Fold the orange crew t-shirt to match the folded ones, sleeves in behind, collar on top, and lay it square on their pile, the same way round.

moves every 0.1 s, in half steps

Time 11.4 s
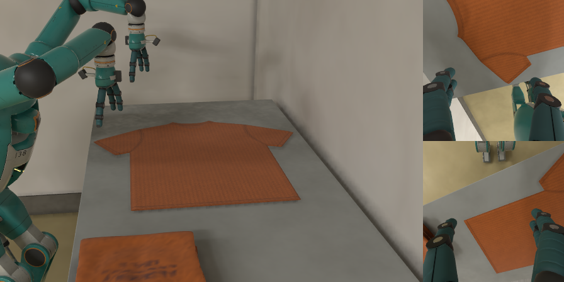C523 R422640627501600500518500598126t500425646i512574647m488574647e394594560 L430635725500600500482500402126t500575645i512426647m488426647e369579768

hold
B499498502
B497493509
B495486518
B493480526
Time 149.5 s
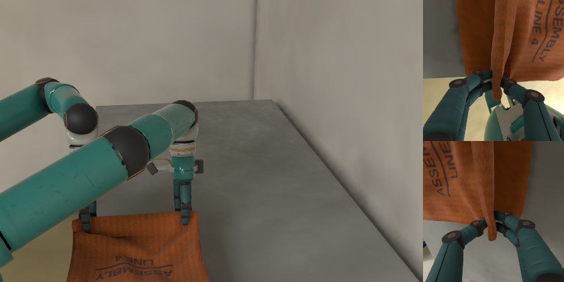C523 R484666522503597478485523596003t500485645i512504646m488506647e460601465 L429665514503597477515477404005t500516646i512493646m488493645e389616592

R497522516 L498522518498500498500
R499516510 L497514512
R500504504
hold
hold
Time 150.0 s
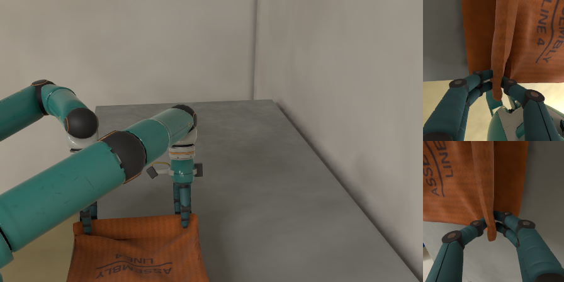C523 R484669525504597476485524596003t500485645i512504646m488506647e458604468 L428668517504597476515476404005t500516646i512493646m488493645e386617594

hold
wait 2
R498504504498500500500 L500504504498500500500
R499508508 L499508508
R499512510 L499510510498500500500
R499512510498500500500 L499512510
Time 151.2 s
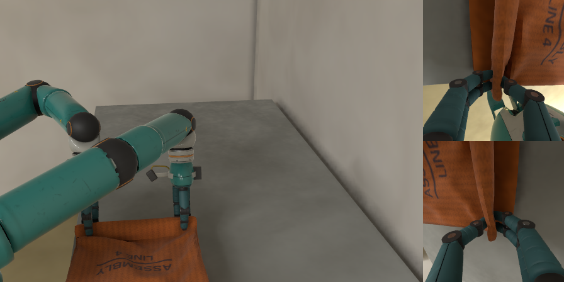C523 R483673529504597474486526595003t500485645i512504646m488506647e453611475 L428672521504596474515474405005t500516646i512493646m488493645e381618596

R499512510 L497512510498500500500
R499508510 L499510510
R499510508 L499510510498500500500
hold
R500504504 L498504504
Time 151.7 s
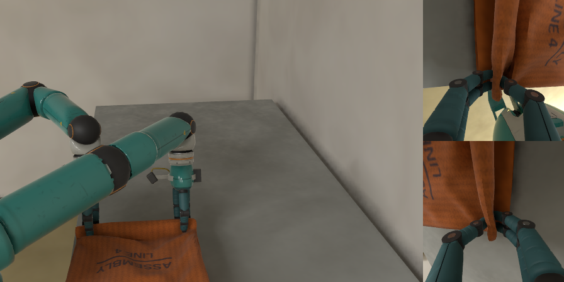C523 R483675531504596473486527595003t500485645i512504646m488506647e449616479 L428675523504596472514472405005t500516646i512493646m488493646e378620597

R500502502
R500502502498500500500
hold
hold
hold
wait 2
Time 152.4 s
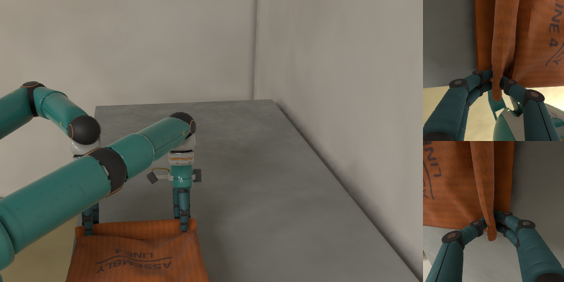C523 R483676531504596472486528595003t500485645i512504646m488506647e447618480 L427675523504596472514472405006t500516646i512493646m488493646e378620597

R500500502504500500500t500528485i500478488m500478488 L500500502504500500500t500470483i500522489m500520489
R498500504506500501500t500514493i500493495m500493495 L500500504506500501500t500484491i500507495m500506495
R498500504506500501500t500492500i500517500m500516500 L500500504506500501500t500507498i500485500m500484500
R499502506506500501500t500479501i500530500m500524500 L499500506506500501500t500520500i500472501m500474501
R501500506506500501500t500475501i500531500m500529500 L499500506506500499500t500524501i500471501m500472501
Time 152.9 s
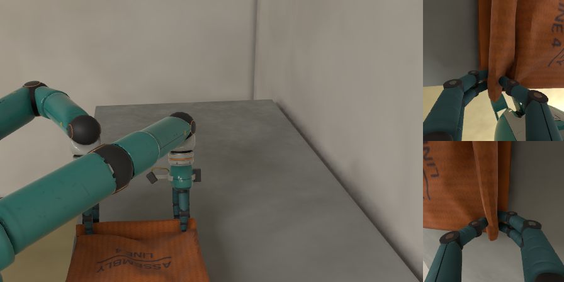C523 R483676532503597477486524596020t500479645i512516646m488517646e451614477 L427675524503597477515476404023t500521644i512482646m488481646e379619597

R501498506506500501500 L500500504506500499500t500520501i500479500
R498498504506500499500t500493500i500509500m500511500 L500498504506500501500t500508500i500492499m500492500
R498498504506500499500i500502500m500503500 L500498504506500501500t500501500i500499500
R500500504506500501500i500499500 L498500504506500501500t500498500
R501500506506500501500 L498500504506500501500m500501500
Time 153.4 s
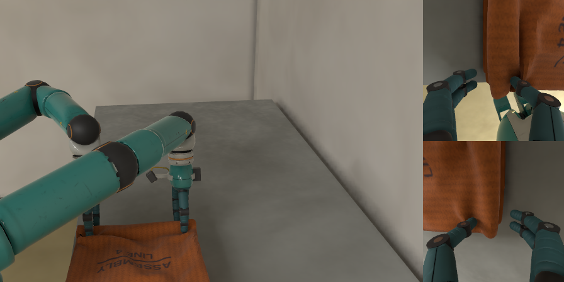C523 R483675533503598482486518597057t500462645i512537647m488537647e454612474 L427675526503598482515482403057t500538645i512463647m488463646e381618596

R501500506506500501500 L498500504506500501500
R498498504506500501500 L501500506506500501500
R498498504506500501500 L501498506
R500498504506500501500 L498498504506500499500
R500500504506500501500 L498500504506500501500
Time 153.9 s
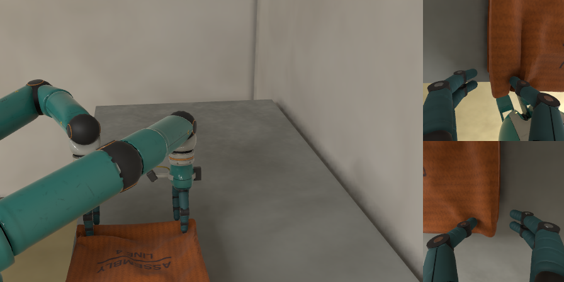C523 R482675535502599488485512598057t500462645i512536646m488537647e456611472 L427674527502599488515487402056t500537645i512464647m488464646e383618596

R499500506506500501500e503490492 L498500504506500501500
R499500506506500499500 L500500504506500501500
R498498504506500499500 L498500504506500501500
R500502502504500502500 L499500506506500501500
R500500504506500501500 L500498504506500499500
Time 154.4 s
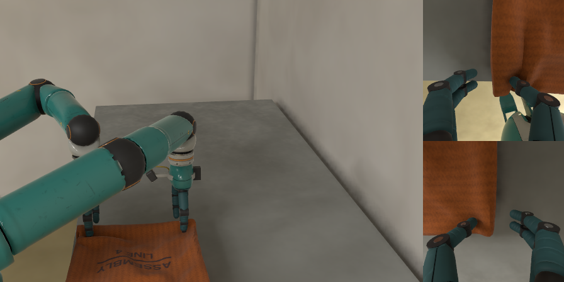C523 R482675536501600493485507599057t500462645i512536646m488536647e458609470 L427674528501600493515493401056t500537645i512464647m488464646e384617595

R500500504
hold
hold
hold
R500488500t500492500i500509500m500508500 L500486502t500508500i500492500m500492500
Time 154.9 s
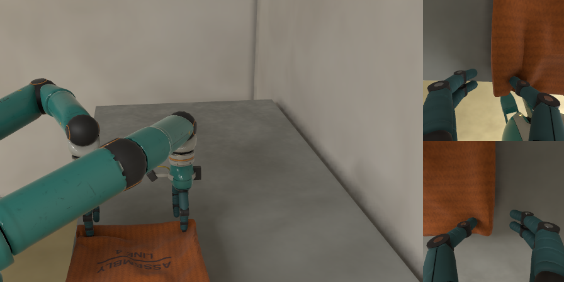C523 R482675537501600495485505599057t500462645i512536646m488537647e458608469 L427674529501600495515495401056t500537645i512464647m488464646e385617594

R500474500t500483500i500517500m500517500 L500472500502500502500t500517500i500483500m500483500
R500464500502500500500t500476500i500524500m500524500 L500466500t500524500i500476500m500476500
R500466500t500473500i500525500m500526500 L500466498t500527500i500477500m500475500
R500464500t500479500i500522500m500520500 L500466500t500521500i500480500m500480500
R500464498502500502500t500487500i500515500m500513500 L502464500502500500500i500486499m500487500
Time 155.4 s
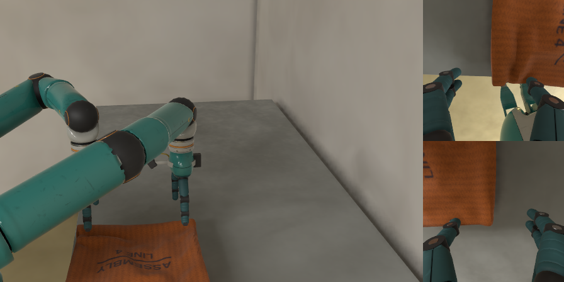C523 R482665537501600496485504599122t500429646i512569647m488568647e458604469 L427665529501600496515496401120t500570646i512433647m488432647e385613594

R502460496t500494500m500508500 L502460496t500506500i500490499m500491499
R503458490t500496500m500504500 L501458490t500505500
R502454482502500500500t500498500e506464481 L502456482502500502500t500503500m500498500
R502454476e509458469 L506452475e526468480
R505452467 L505450469
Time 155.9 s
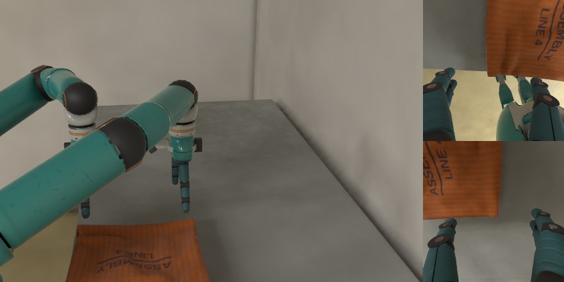C523 R483653532501600498485502599126t500425646i512574647m488574647e460596463 L427652525500600498515498401126t500576646i512426646m488426646e390606590

R507450465 L507450463502500500500
R507454463502500502500 L507456461
R507454461 L507456461502500500500
R506462459 L507460461
R505466461502500500500 L507466461502500502500
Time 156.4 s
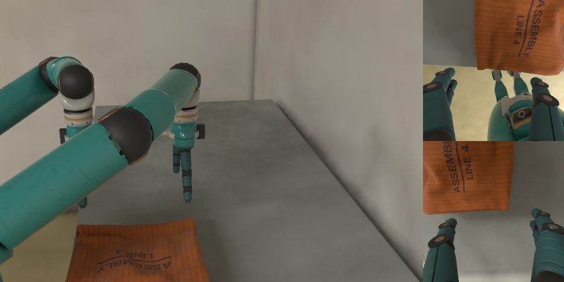C523 R484641522500600499485501599126t500425646i512574647m488574647e464588452 L429641514500600499515499401126t500576646i512426646m488426647e399599582

R505470463e509474461 L507472463
R507474465e505476465 L505474463500500500500
R507476465 L505476463
R505478463 L507478463
R507480461 L507480463
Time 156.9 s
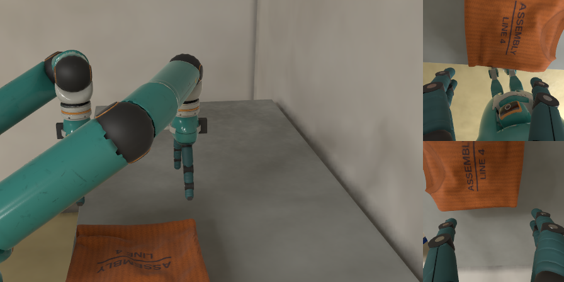C523 R486635512500600500485500599126t500425646i512574647m488574647e466582441 L430634504500600500515500401126t500576646i512426646m488426647e406593574

R507478461 L507480461
R507480461 L507482461
R506484459 L507482461
R506486459e501486462 L506484459
R506486459 L506488457e517480462
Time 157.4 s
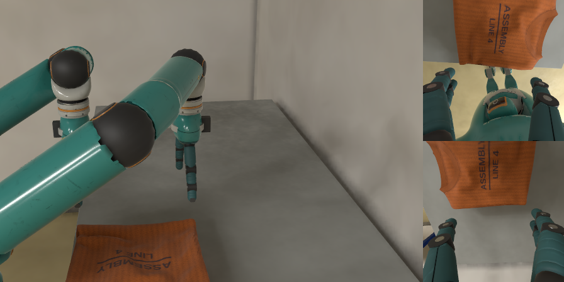C523 R488630501500600500485500599126t500425646i512574647m488574647e467579431 L432629493500600500515500401126t500576646i512426646m488426647e412589564

R506490457 L506492457
R506492459 L506492459
R504500476 L504498476
R501500492 L501500492
hold
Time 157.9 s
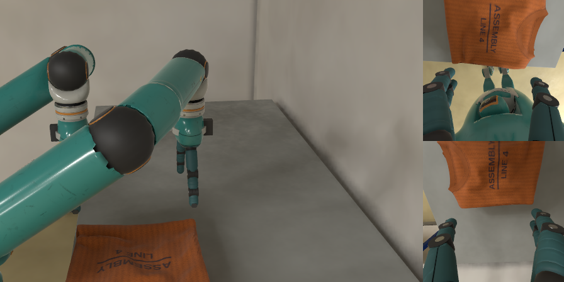C523 R489629494500600500485500599126t500425646i512574647m488574647e468577423 L433628486500600500515500401126t500576646i512426646m488426647e415586557

hold
hold
hold
hold
hold
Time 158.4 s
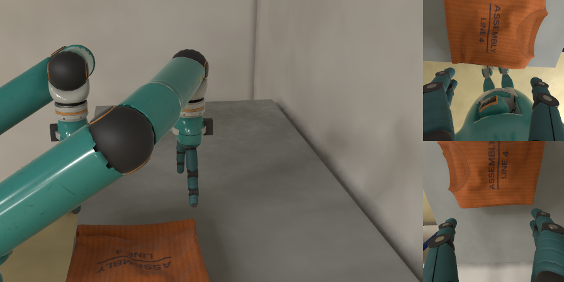C523 R489629494500600500485500599126t500425646i512574647m488574647e468577423 L433628486500600500515500401126t500576646i512426646m488426647e415586557

hold
hold
hold
hold
hold
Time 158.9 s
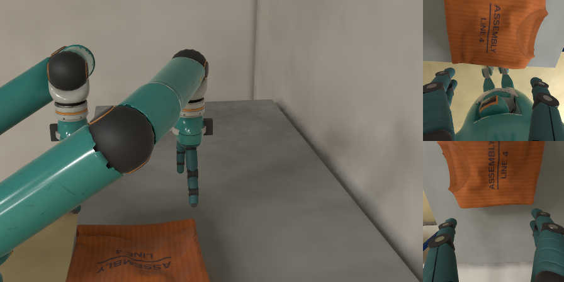C523 R489629494500600500485500599126t500425646i512574647m488574647e468577423 L433628486500600500515500401126t500576646i512426646m488426647e415586557

done
